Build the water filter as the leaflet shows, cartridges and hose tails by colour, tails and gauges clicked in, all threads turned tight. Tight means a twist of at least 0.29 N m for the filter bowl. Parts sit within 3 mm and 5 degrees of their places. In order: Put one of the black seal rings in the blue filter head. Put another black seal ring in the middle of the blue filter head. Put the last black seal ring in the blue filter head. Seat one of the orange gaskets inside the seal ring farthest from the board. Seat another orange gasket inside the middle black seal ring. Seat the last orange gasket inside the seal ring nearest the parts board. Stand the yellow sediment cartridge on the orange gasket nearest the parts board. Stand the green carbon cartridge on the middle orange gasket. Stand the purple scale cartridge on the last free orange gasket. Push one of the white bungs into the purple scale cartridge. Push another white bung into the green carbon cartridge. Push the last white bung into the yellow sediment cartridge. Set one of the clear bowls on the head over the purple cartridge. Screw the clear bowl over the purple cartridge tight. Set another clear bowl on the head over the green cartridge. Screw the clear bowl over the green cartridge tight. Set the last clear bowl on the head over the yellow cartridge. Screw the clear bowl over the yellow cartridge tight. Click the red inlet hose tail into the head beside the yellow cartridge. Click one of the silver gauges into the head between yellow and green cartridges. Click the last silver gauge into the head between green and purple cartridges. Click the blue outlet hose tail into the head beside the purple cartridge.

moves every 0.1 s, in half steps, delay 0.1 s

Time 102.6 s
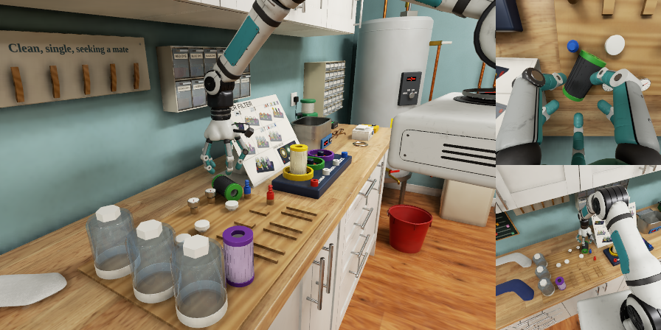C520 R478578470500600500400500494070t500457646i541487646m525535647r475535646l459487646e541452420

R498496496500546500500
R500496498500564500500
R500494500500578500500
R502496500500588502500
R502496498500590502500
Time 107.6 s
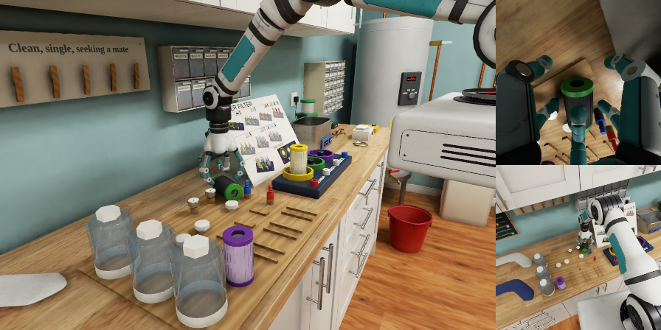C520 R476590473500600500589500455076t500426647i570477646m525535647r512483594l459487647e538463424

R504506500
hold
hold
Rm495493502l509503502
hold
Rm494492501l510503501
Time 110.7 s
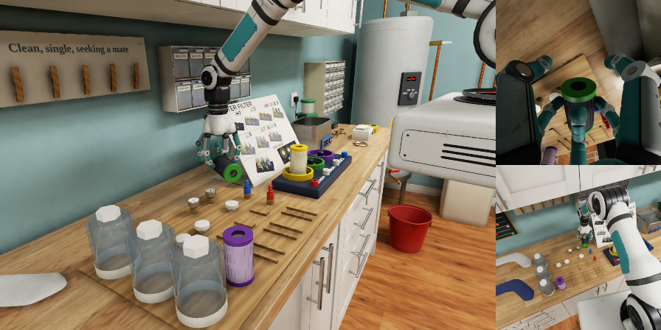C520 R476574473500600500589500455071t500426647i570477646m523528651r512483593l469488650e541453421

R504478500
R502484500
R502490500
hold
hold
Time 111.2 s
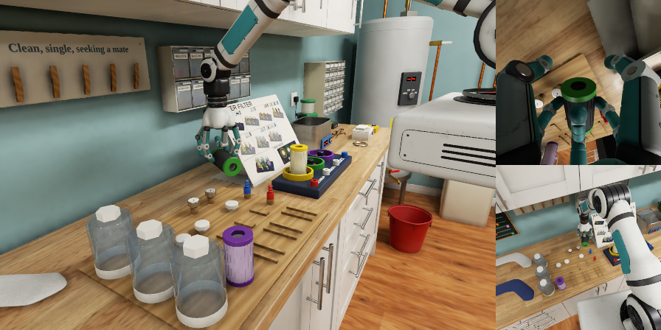C520 R476570473500600500589500455071t500426647i570477646m523528651r512483593l469488650e542450420

hold
hold
R504498498
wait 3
B496500500
B486499500
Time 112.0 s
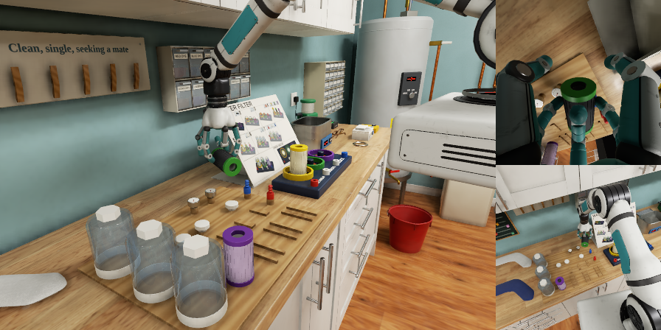C520 R476570473500600500589500455071t500426647i570477646m523528651r512483593l469488650e542450420

B472497500
B458496501
B448495501
B443495500
B443495500
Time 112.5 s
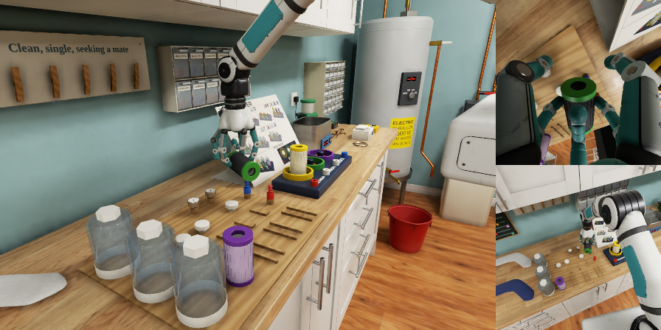C520 R492569459500600500589500455071t500426647i570477646m523528651r512483593l469487650e556449409

B447495501
B455496501
B467497500
B481498500
hold
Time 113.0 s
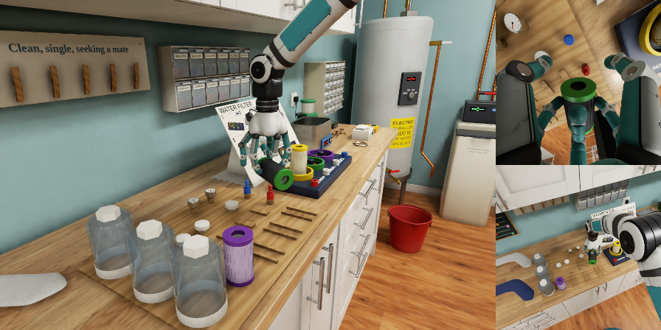C520 R511569444500600500590500455071t500426647i570477646m523528651r512483593l469488650e576451392

hold
hold
hold
hold
hold
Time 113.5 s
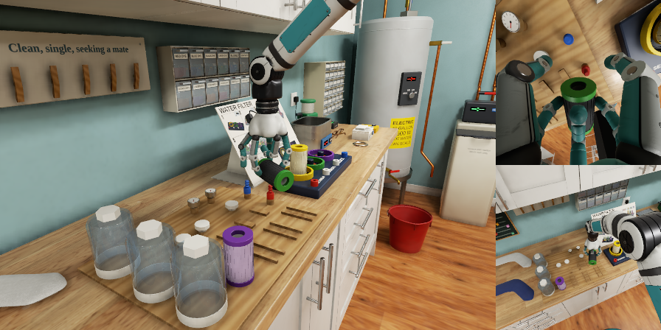C520 R510570444501600500590500455071t500426647i570477646m523528651r512483593l469487650e577450391

hold
hold
R494496494
R485494483500498500500
R472494470500488500500
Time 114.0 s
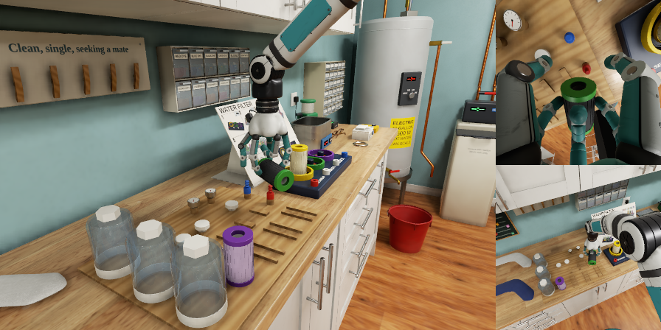C520 R510570443500600500590500456071t500426647i570477646m523528651r512483593l469487650e577450391

R460494462500476500500
R456492460500460500500
R458490462500446500500
R460492462500444502500
R458492462498452502500
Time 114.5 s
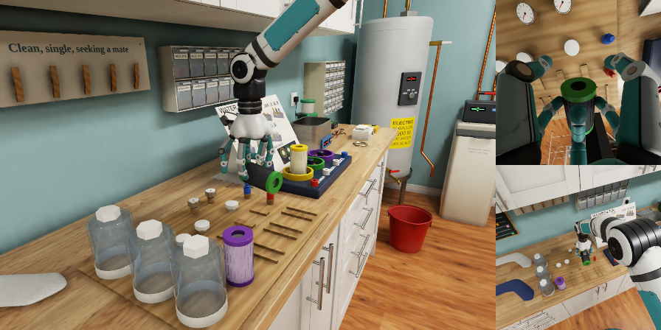C520 R498568433501600501599499489071t500426647i570477646m523528651r512483593l469487650e572452386

R460492464498470500500
R464492466500486500500
R475494475
R487496483
R496496494
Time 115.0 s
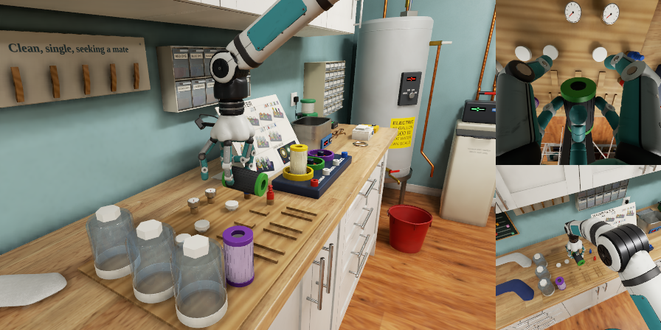C520 R488567424500600500600499509071t500426647i570477646m523528651r512483593l469487650e568456382

hold
hold
hold
R504496500502498504500
R504496498504498508500
R504498498509500517500
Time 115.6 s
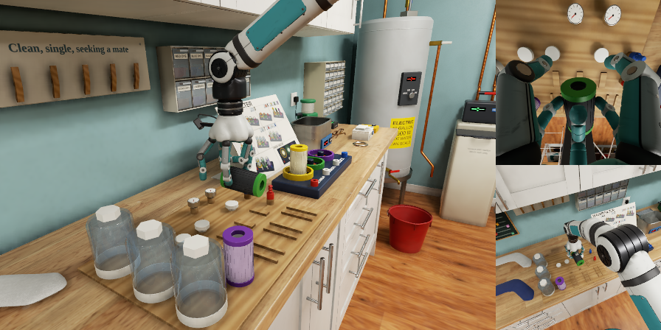C520 R487567424499600501600501509071t500426647i570477646m523528651r512483593l469487650e568455381

R504502500513500523500
R504502500515500527500
R502504500516500531500
R500506502516500531500
R500508502516500531500
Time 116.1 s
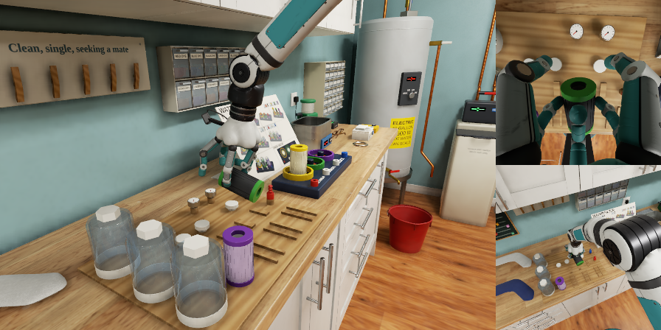C520 R487568424478597513597521511071t500426647i570477646m523528651r512483593l469488650e572445378

R498510504516500531500
R496512502516500531500
R496508500513498527500
R498506502509500521500
R502506508509502517500
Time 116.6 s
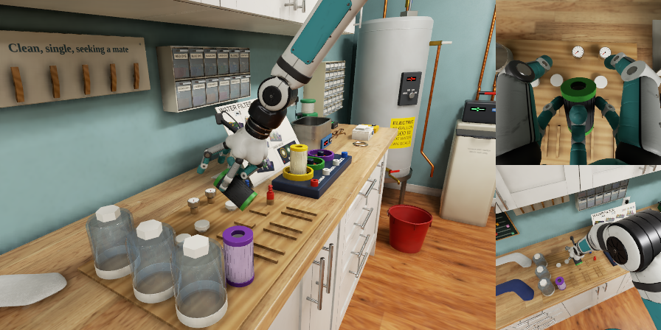C520 R484571425452584526588545516071t500426647i570477646m523528651r512483593l469488650e574442377

R500508506511500519500
R496510502515500525500
R494514502516500529500
R496516504516500531500
R496514504516500531500
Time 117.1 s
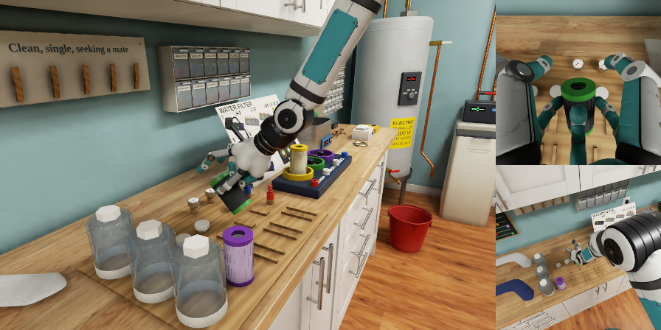C520 R482574426436569535577560522071t500426647i570477646m523528651r512483593l469488650e572446378

R496514504516500531500
R496512504518500533500
R496512504518500533500
R496510504516500533500
R498508502516498531500
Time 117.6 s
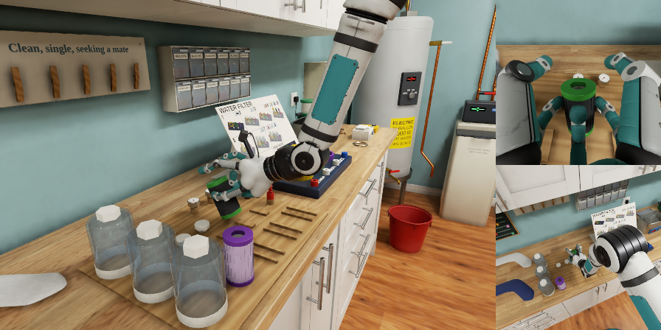C520 R480578428420541544557575533071t500426647i570477646m523528651r512483593l469488650e566458381

R500508502516500531500
R500504502516500529500
R502502500513500525500
R504500500509500517500
R504498500505500510500
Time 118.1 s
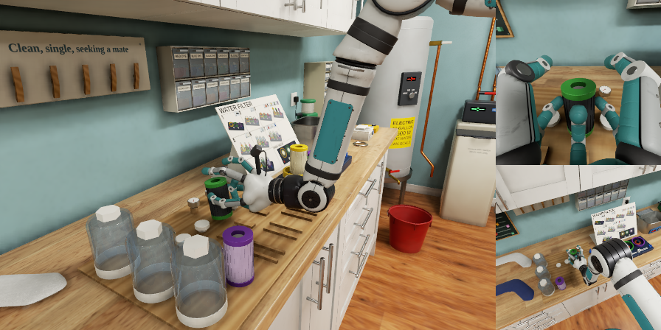C520 R479579428413512547535582544071t500426647i570477646m523528651r512483593l469488650e562475384

hold
R502498500
hold
hold
hold
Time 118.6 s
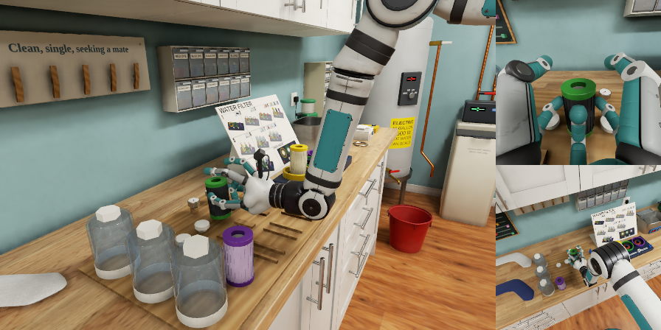C520 R479579428412507548532583546071t500426647i570477646m523528651r512483593l469488650e561478384

hold
R502496500
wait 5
R504498498502500504500
R508502498504500508500
R508508498504500508500
R506512498
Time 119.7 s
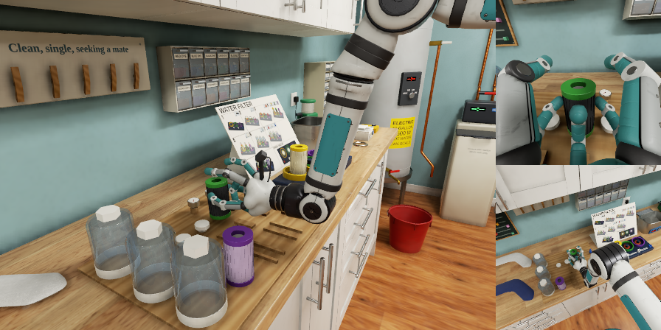C520 R479580428412503548529583548071t500426647i570477646m523528651r512483593l469488650e561479384

R504510500
R504510500
R504506500
hold
hold
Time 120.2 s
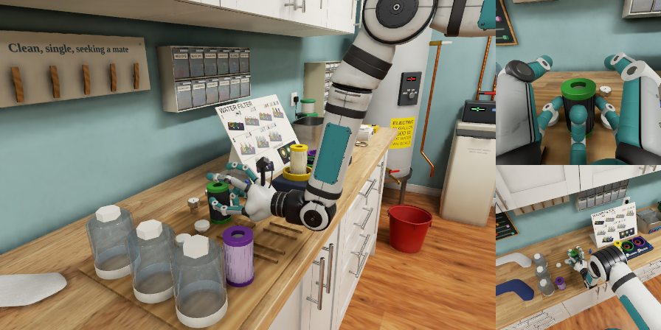C520 R480583428412502548528583548071t500426647i570477646m523528651r512483593l469487650e561483385

Rm509512501l487496501
Rm509512500l487496500
Rl487496500
Rm506509498l489497498
Rm501504497l493499498
Rl496500497
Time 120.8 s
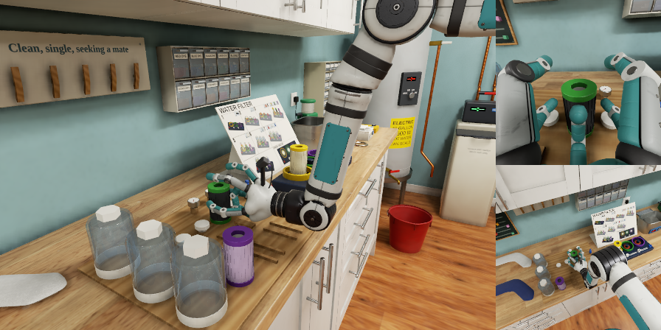C520 R479583428412502548528583548081t500426647i570477646m531540651r512483593l456484650e561484385

Rm498500498
hold
Rm499500499l499501499
Rm500500499
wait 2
R508496496498500498500
R516496493496500494500
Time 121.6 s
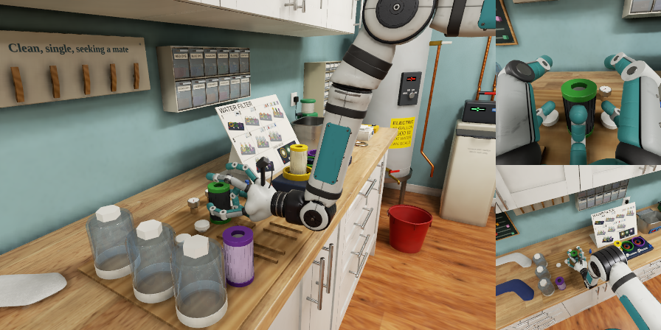C520 R480583428412502548528583548081t500426647i570477646m530541647r512483593l451484647e561483385

R525492487495500488500
R531490486493500486500
R533484484491500483500
R535482482489500481500
R531482486491500485500
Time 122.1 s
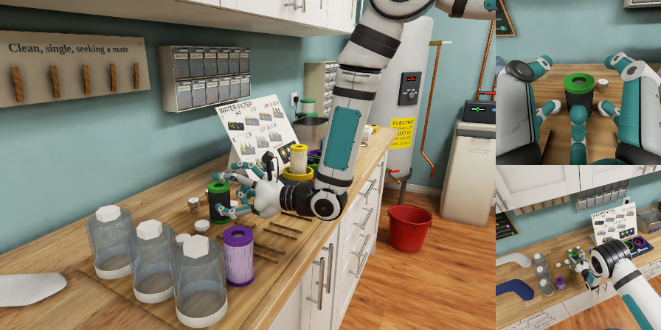C520 R486581425413515547538582543081t500426647i570477646m530541647r512483593l451484647e562473384

R523484489495500490500
R512490495496500494500
hold
R504498500
hold
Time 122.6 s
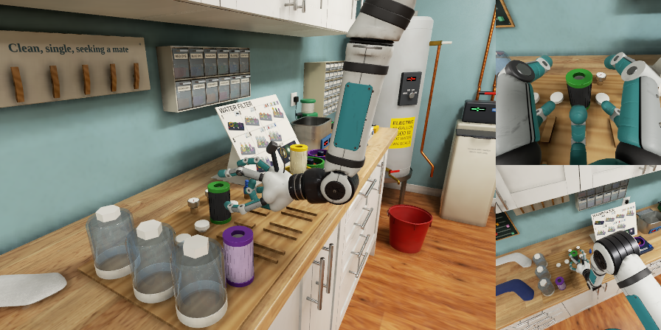C520 R490579422415525546545581539081t500426647i570477646m530541647r512483593l451484647e564464382

hold
hold
R502496500498500496500
R502496500495500490500
R502492500491500483500
R504488500487500475500
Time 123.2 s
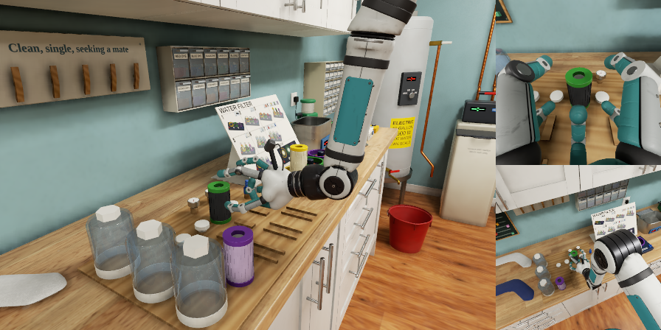C520 R490579422416531545549579536081t500426647i570477646m530541647r512483593l451484647e565462382

R504484498484500471500
R506480498482500469500
R506474498482500467500
R506470498482500467500
R506468498482500467500
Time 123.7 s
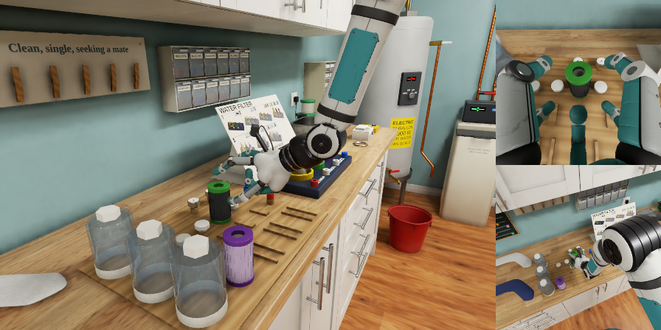C520 R491575421429559538570567525081t500426647i570477646m530541647r512483593l451484647e572446378

R506468498484500467500
R506470498486500469500
R506474500485500473500
R504478498485500477500
R504482496489500483500
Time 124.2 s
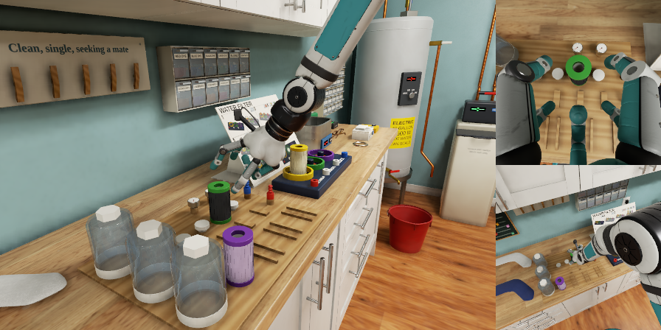C520 R493568421449581528586548516081t500426647i570477646m530541647r512483593l451484647e579435375

R504486498493500488500
R506488500495500488500
R506488502495500488500
R506488500495500490500
R504484500493500486500
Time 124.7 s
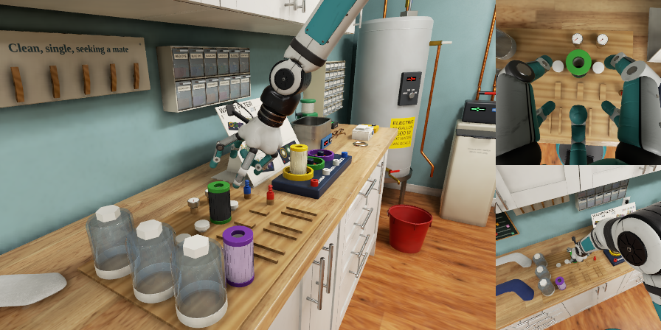C520 R494565420460589522591538513081t500426647i570477646m530541647r512483593l451484647e580434374

R504478498487500475500
R504476498484500469500
R504478500482500467500
R504482500482500467500
R502486500484500469500
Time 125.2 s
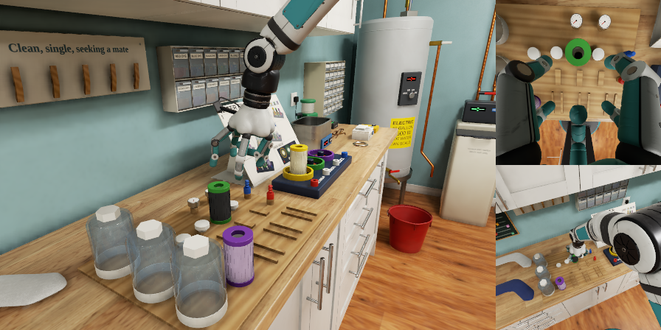C520 R495560420483598509598516510081t500426647i570477646m530541647r512483593l451484647e578436375

R502492500487500475500
R504496500491500483500
R504496500
R504496500498500498500
hold
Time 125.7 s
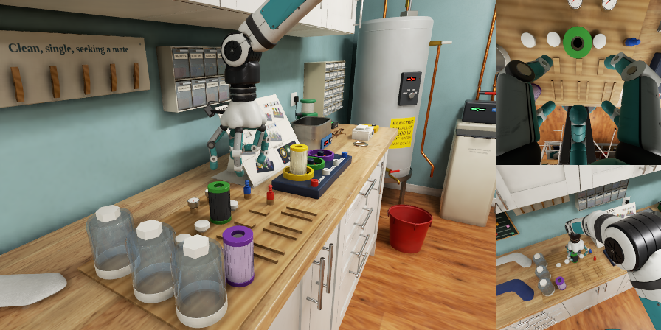C520 R495559420500600500600500509081t500426647i570477646m530541647r512483593l451484647e573444378

hold
hold
B502500500
B508501500
B517502500
B526503500
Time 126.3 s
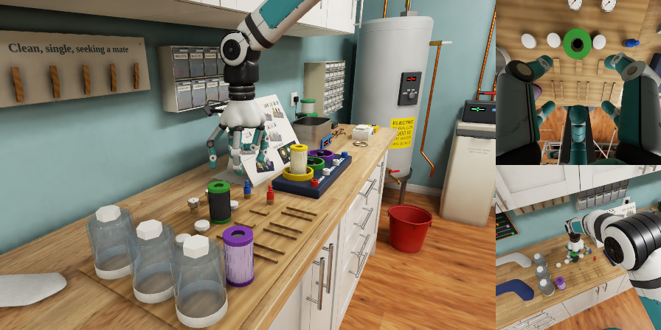C520 R494558421500600500600500509081t500426647i570477646m530541647r512483593l451484647e572444379

B533503500
R500500502 B538504500
B542504500
B544504500
B544504500
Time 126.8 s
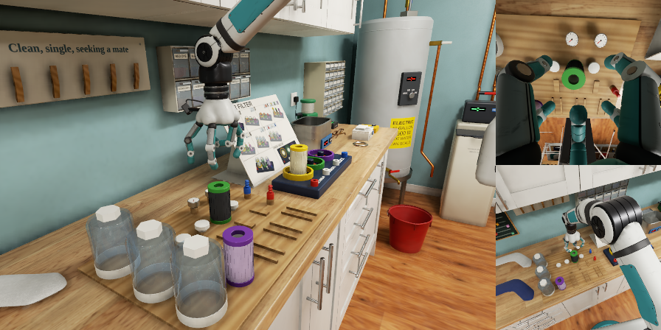C520 R477559433500600500600500509081t500426647i570477646m530541647r512483593l451484647e557445390

B542505499
B538504499
B532503500
B525503500
B517502500
